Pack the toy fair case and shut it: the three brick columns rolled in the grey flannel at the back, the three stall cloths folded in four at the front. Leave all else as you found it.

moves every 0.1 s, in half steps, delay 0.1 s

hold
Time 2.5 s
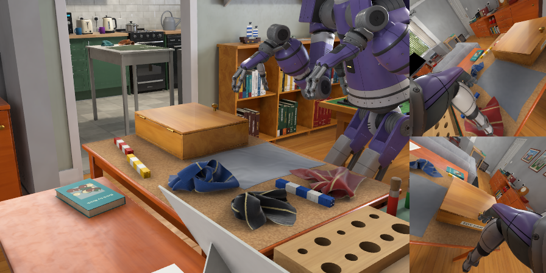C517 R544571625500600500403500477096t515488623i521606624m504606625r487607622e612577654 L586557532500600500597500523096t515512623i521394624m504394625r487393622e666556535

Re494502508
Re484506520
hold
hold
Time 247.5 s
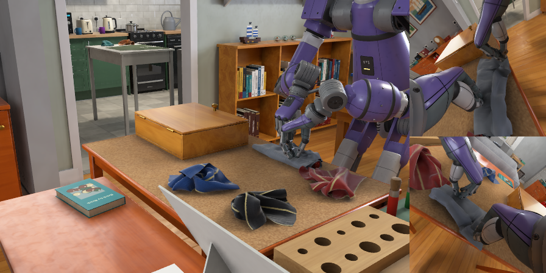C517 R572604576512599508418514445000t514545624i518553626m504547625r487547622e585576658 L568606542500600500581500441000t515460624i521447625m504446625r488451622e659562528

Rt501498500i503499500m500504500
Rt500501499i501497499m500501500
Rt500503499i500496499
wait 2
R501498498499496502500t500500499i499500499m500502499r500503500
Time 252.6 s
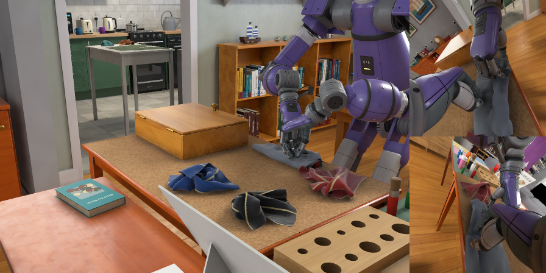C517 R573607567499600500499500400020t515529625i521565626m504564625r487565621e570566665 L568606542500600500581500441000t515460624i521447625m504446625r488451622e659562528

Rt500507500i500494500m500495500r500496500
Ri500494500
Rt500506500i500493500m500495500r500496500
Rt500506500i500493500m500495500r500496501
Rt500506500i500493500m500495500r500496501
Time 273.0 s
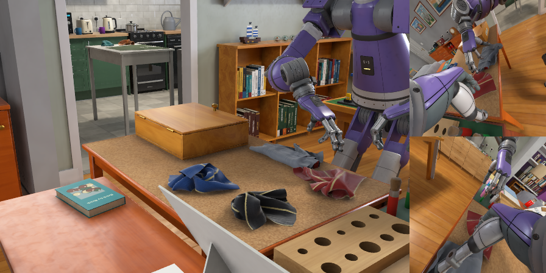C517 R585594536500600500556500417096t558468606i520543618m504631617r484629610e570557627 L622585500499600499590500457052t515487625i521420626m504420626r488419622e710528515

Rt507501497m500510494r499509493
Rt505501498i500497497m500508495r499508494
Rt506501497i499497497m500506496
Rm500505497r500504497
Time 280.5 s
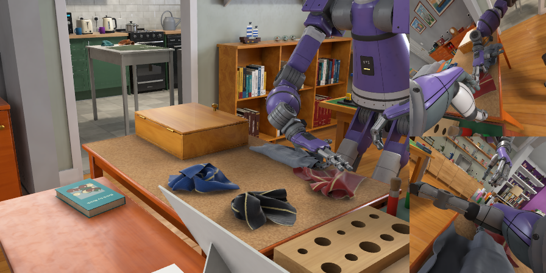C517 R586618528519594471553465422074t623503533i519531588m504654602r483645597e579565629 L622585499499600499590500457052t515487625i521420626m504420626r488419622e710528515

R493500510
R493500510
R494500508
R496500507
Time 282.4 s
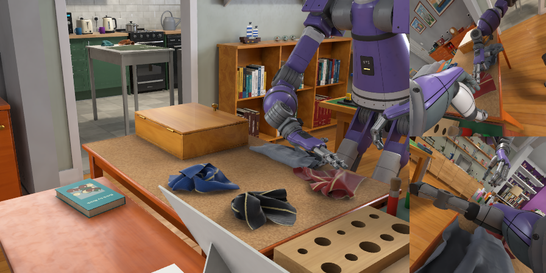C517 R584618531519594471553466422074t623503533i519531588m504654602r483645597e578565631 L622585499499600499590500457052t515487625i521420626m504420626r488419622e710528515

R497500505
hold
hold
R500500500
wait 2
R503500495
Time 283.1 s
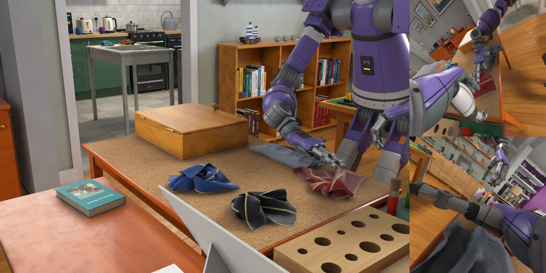C517 R584618532520594472552466422074t622503533i519531588m504654602r483645597e577565631 L622585499499600499590500457052t515487625i521420626m504420626r488419622e710528515

R507500490
R511498483
R512498479501500503500
R513496477
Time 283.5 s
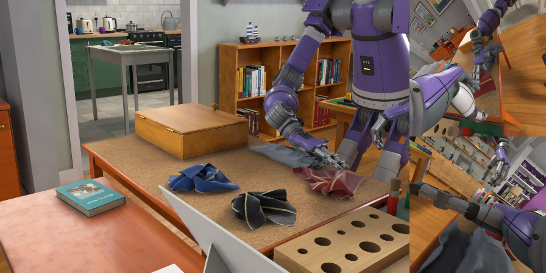C517 R585618529519594472553466422074t622503533i519531588m504654602r483645597e578565629 L622585500500600499590500457052t515487625i521420626m504420626r488419622e710528515

R514494478
R512486482
R510478485
R506464492
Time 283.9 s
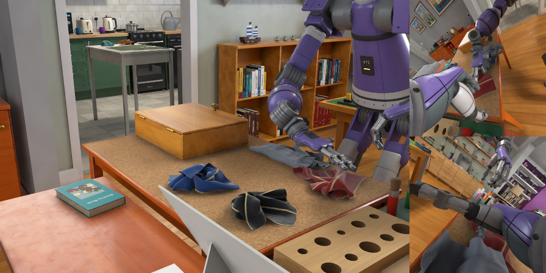C517 R588615525519594472553466422074t622503533i519531588m504654602r483645597e579564625 L622585499500600499590500457052t515487625i521420626m504420626r488419622e710528515

R503450495
R500440500
R500436500
R499448502e477486509
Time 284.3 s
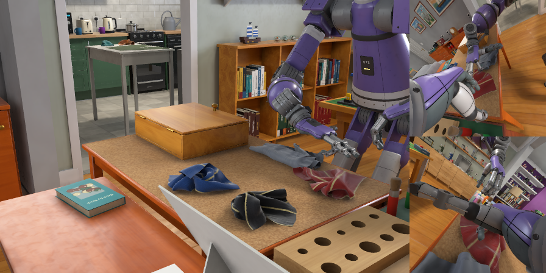C517 R588603524519594472553466422074t622503533i519531588m504654602r483645597e575562627 L622585499499600499590500457052t515487625i521420626m504420626r488419622e710528515

R500462500e482488505
R500480500
hold
R500498500
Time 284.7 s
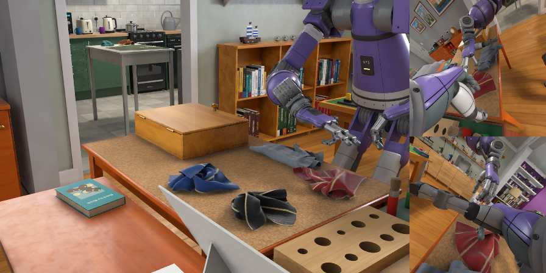C517 R588598524519594472553466422074t622503533i519531588m504654602r483645597e573560628 L622585499499600499590500457052t515487625i521420626m504420626r488419622e710528515

hold
R499498502t496492516i501511519m500478517r503477518 Lt500502500i500498500m500498500r500498500
R493490514502502504500t480484547i502547538m500444524r505454524 L496500502500498500500t500507500i500492500m500492500r500492500
R486478529506502509500t455484570m500445520r504454520 L489500505500496500500t500513500i500487500m500487500r500487500
R477464549509502516500t427494570 L482498509500492500500t500517500i500483500m500483500r500485500
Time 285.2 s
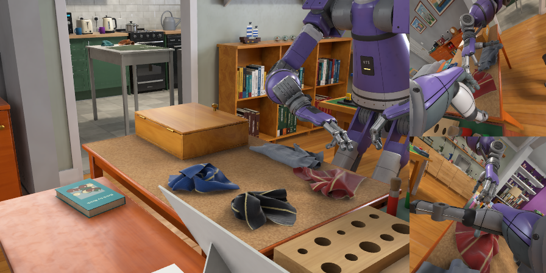C517 R587596527516595474553469421083t605488577i522566624m504606625r487605620e571560631 L621585500500600500591500458065t515493625i521413626m504413626r487412622e709528515

R470454562513500521500t410511547m500488500r501486501 L478498512500488500500r500487500
R468448570513502523500m500491500r500488500 L477498513501488498500i500493499m500492499
R467446571513502523500m500488500r500487500 L477498513501488498500
R468448570514502522500t490509500m500488500r500487500 L477498513500488500500
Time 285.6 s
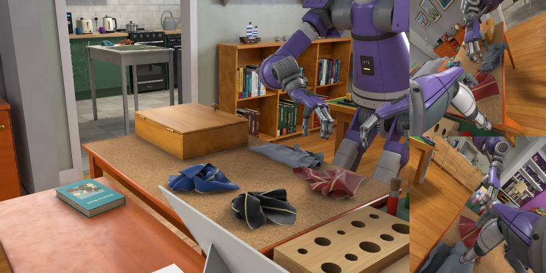C517 R580586541500598481555485418070t517498624i521578626m504589625r487586621e562556641 L617585502501600500594500465091t515506625i521401625m504400625r487399622e708530515

R468450570514502522500t498512500m500489500r500495500 L476498515500488500500
R468458573511500519500t500513501m500495500r500496500 L469500520500484500500
R465466578506500516500t500512500m500496500 L462502528500480500500
R465476585502500511500t500508500i500495499m500497499 L453504541500476500500
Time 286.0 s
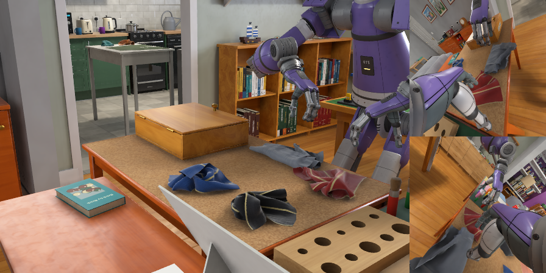C517 R572577557486598489556498417052t515512625i521578626m504579625r487579621e555550651 L611585507501600500597499477091t515506625i521400625m504399625r487399622e705534515

R467484586500500507500t500499500i500500499m500498500 L448506549500472500500
R467488589498500506500t500502500i500501500 L442508555500468500500
R467488589497500505500 L443506553499468502500
R466490590497500505500 L443506553499468502500
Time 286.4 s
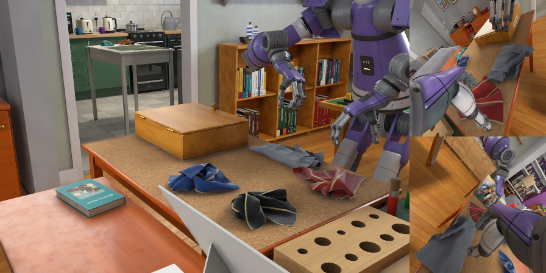C517 R565574575481597487556500417048t515515625i521578625m504578625r487579621e553547670 L599586517501600500600499498091t515506625i521400625m504399625r487399622e697544517

R465490588497500505500 L444506554500470500500
R465490588497500505500 L443506553500470500500
R466488590497500505500e515448604 L443506553500468500500
R466488590497500505500 L443506553499468502500
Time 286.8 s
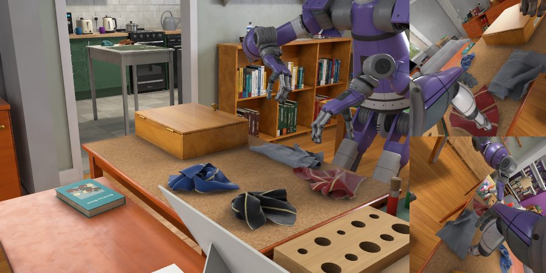C517 R558571593477596484556500417047t515516625i521578626m504578625r487579621e555539692 L587587528501600501598499520091t515506625i521400625m504399625r487399622e683557522

R465490588497500505500 L446508553499470502500
R465490588497500505500 L444508551498470499500
R468490584498500503500 L445506550498470499500
R472492570499500504500 L454504544500476500500
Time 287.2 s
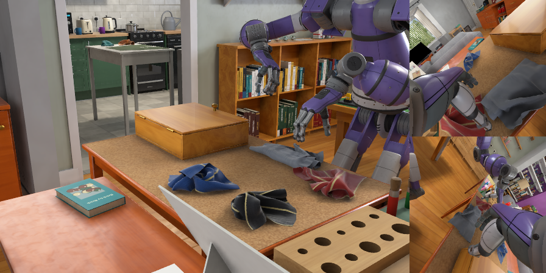C517 R551569611474595481556499417047t515516625i521578626m504578625r487579621e562524711 L576589539501600500591499541091t515506625i521400625m504399625r487399622e667567531

R480494552499500504500 L467504531500482500500
R489496527 L482502517
hold
R500500500 L500502500500500500500
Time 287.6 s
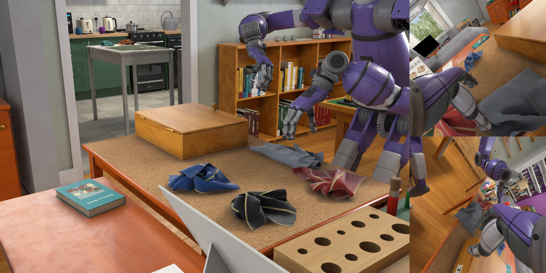C517 R548568618472594481556500417047t515516625i521578626m504578625r487579621e565516716 L571589543501600500588499548091t515506625i521400625m504399625r487399622e660569536

hold
L502502501
L496508507500498500500
L488516514
L481528525500496500500
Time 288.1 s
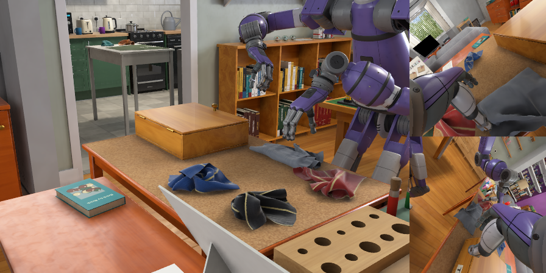C517 R548568618472594481556500417047t515516625i521578626m504578625r487579621e565516716 L571590544501600500587499549091t515506625i521400625m504399625r487399622e659570537

L475536534499496502500
L473538537499496502500
L473538533499494502500
L479536524
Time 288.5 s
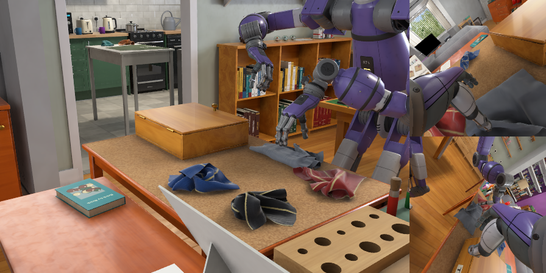C517 R548568618472594481556500417047t515516625i521578626m504578625r487579621e565516716 L566597551500600500586500552091t515506625i521400625m504399625r487399622e655573543

L485534519
L493530510500498500500
L498530506
L501530503
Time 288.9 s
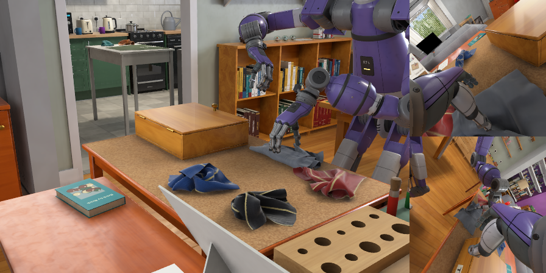C517 R548568618472594481556500417047t515516625i521578626m504578625r487579621e565516716 L563604554500600500585500553091t515506625i521400625m504399625r487399622e655574547

L500526500
L500522500
L500516500
L500510500
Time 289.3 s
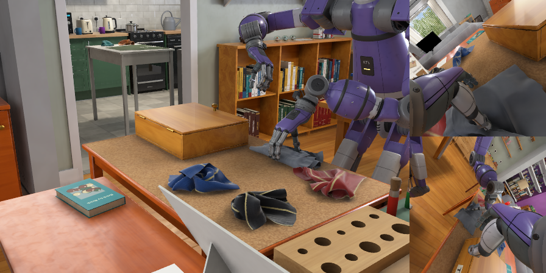C517 R548568618472594481556500417047t515516625i521578626m504578625r487579621e565516716 L563609554500600500584500554091t515506625i521400625m504399625r487399622e656575548

hold
hold
hold
Lt500496500i500506500m500506500r500504500
hold
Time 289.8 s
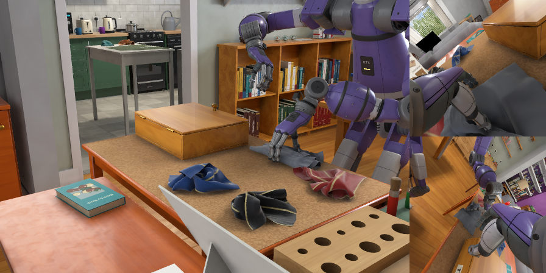C517 R548568618472594481556500417047t515516625i521578626m504578625r487579621e565516716 L563610554500600500584500554089t515505625i521401625m504400625r487400622e656575548

Li500506500m500506500r500504500
Lt500497499i500506500m500506500r500504500
Lt500496499i500506500m500506500r500504500
Lt500496500i500506500m500505500r500504500
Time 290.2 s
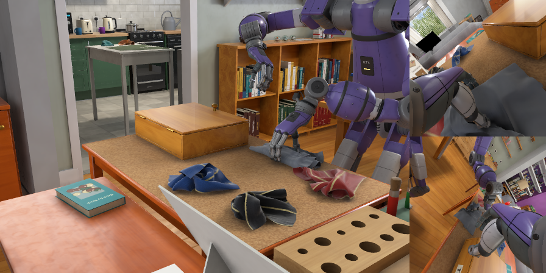C517 R548568618472594481556500417047t515516625i521578626m504578625r487579621e565516716 L563610554500600500584500554075t515500624i521410625m504409625r488406622e656575548

Lt500494500i500506500m500505500r500504500
Lt500493500i500506500m500505500r500504500
Li500506500m500505500r500504500
Lt500495500i500505500m500505500r500504500
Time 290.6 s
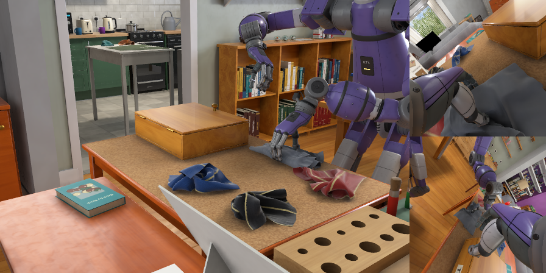C517 R548568618472594481556500417047t515516625i521578626m504578625r487579621e565516716 L563610554500600500584500554063t515493624i521417625m504415625r488410622e656575548

Lt500494500i500505500m500505500r500505500
Li500505500m500505500r500505500
Lt500499500i500505500m500505500r500505500
Lr500505500
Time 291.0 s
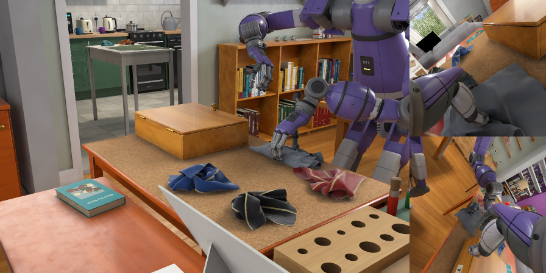C517 R548568618472594481556500417047t515516625i521578626m504578625r487579621e565516716 L563610554500600500584500554061t515494624i521418625m504418625r488416622e656575548

Li500505500m500505500r500505500
Li500505500m500505500r500505500
Li500505500m500505500r500505500
Lt500497501i500505500m500505500r500505500
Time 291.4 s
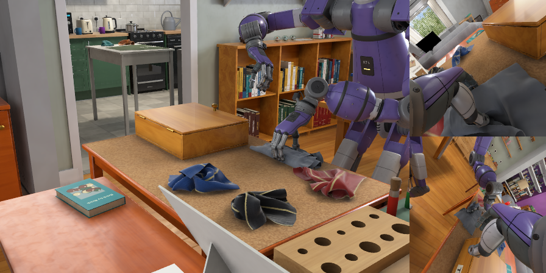C517 R548568618472594481556500417047t515516625i521578626m504578625r487579621e565516716 L563610554500600500584500554061t515497624i521421626m504421626r488421622e656575548

Li500505500m500506500r500505500
Lt500497501i500506500r500506500
Lt500498500m500506499r500506499
Lt500498500i500506499m500507499r500506499
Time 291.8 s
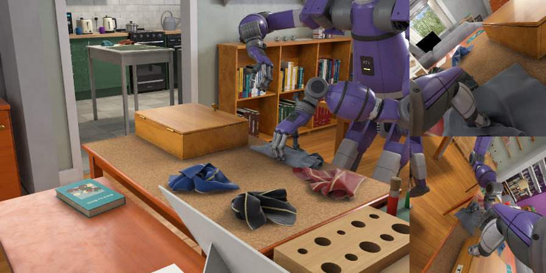C517 R548568618472594481556500417047t515516625i521578626m504578625r487579621e565516716 L563610554500600500584500554061t515501624i521424626m504425626r487426622e656575548

Lt500498500i500507499r500506499
Lm500506500r500505500
Lm500506500r500505500
Lt499497500i500501500m500507499r500506500
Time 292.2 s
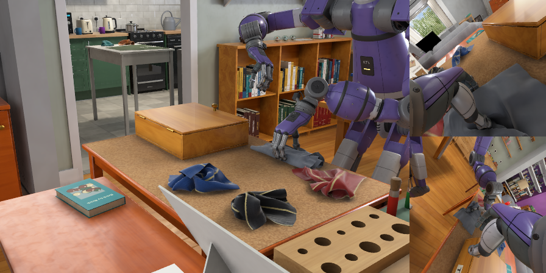C517 R548568618472594481556500417047t515516625i521578626m504578625r487579621e565516716 L563610554500600500584500554061t516503624i521427626m504428626r487429622e656575548

Lt499493501i500502500m501503499
Lt499485501i500506499m501505498
Lt499478501i500510498m501507497r501505498
Lt499475500i500511497
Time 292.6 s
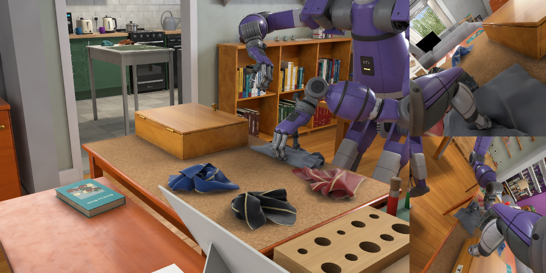C517 R548568618472594481556500417047t515516625i521578626m504578625r487579621e565516716 L563610554500600500585500553060t517503624i521427626m504428626r487431622e656575548

hold
hold
Lr500503499
hold
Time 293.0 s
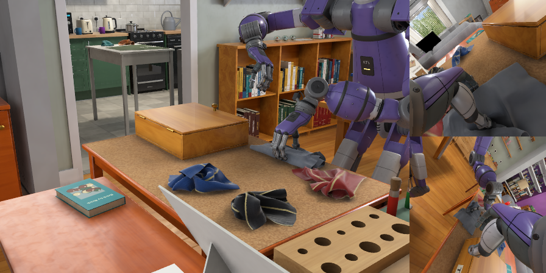C517 R548568618472594481556500417047t515516625i521578626m504578625r487579621e565516716 L563610554500600500584500553060t517502624i521427625m504428626r487430622e656575548

hold
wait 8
L500496500
L500492500
L497488501
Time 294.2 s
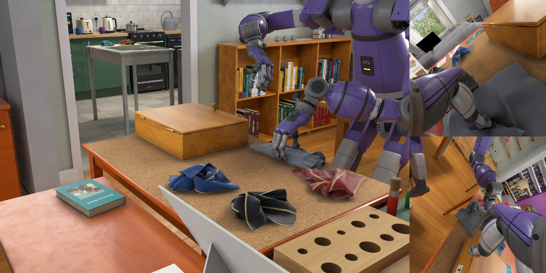C517 R548568618472594481556500417047t515516625i521578626m504578625r487579621e565516716 L563610554500600500584500554060t517502624i521426625m504428626r487430622e656575548

L497484501
L497480501503502499500
L500476500
L500470500
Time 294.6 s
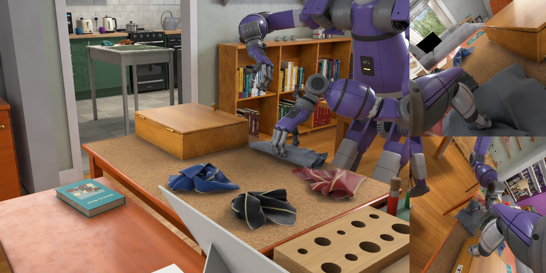C517 R548568618472594481556500417047t515516625i521578626m504578625r487579621e565516716 L563606554500600500585500553060t517502624i521426625m504428626r487430622e655574547

L498464499
L498458499
L498454499e482488488
L497452501501500498500
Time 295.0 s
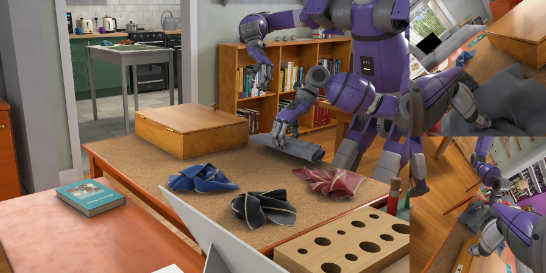C517 R548568618472594481556500417047t515516625i521578626m504578625r487579621e565516716 L563599554500600500585500553060t517502624i521426625m504428626r487430622e653573546

L497452498
L498454499
L498454499
L497462501
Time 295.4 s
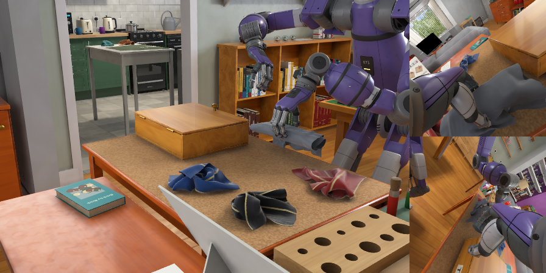C517 R548568618472594481556500417047t515516625i521578626m504578625r487579621e565516716 L562589554500600501585500553060t517502624i521426625m504428626r487430622e648571544

L498472499
L500486500
L500494500
hold
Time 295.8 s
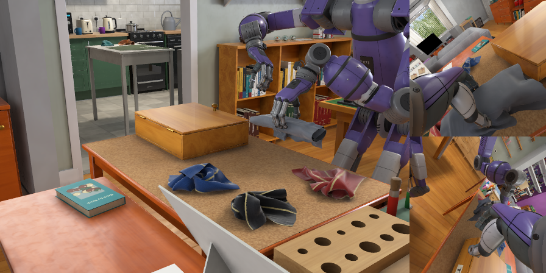C517 R548568618472594481556500417047t515516625i521578626m504578625r487579621e565516716 L562584554500600501585500553060t517502624i521426625m504428626r487430622e646570544

hold
hold
hold
hold
